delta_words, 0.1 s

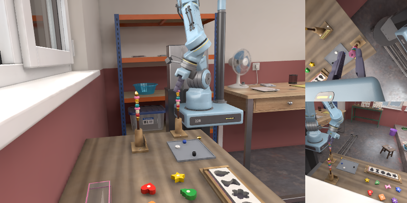R 103 125 923, -40 90 16, 36 0 93, 28. Camera 330, -1 19 98, 100 4 0

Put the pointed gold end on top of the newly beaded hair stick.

R right 23 up 11 near 6 tipnear 1 ccw 2 tipright 1 close 4
